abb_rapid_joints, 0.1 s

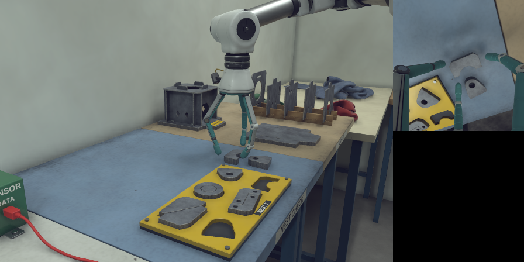R joints 112 59 -122 113 -87 73 18, 440 -242 893, 0 0 -100, -85 -53 0, 81, tips 0 -38 200, 61 35 200, -29 16 200. Torso joints 345. Base. Camera 153 537 1185, 43 -86 -28, -89 -45 0
MoveAbsJ [112.1,59.3,-122.1,112.6,-86.6,72.7,18.1], vmax, fine, tool0;
g_MoveTo 81.3;
Set_thumb [0.0,-38.2,199.8];
Set_index [60.6,35.0,199.5];
Set_middle [-28.6,16.3,199.9];
Set_torso [344.7];
Set_base [0.0,0.0,0.0];

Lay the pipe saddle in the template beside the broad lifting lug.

MoveAbsJ [110.6,59.0,-122.4,112.3,-87.7,71.2,18.4], vmax, fine, tool0;
g_MoveTo 81.0;
Set_thumb [0.0,-38.6,199.7];
Set_index [61.1,35.3,199.6];
Set_middle [-28.1,16.5,200.1];
Set_base [0.1,-0.2,0.0];
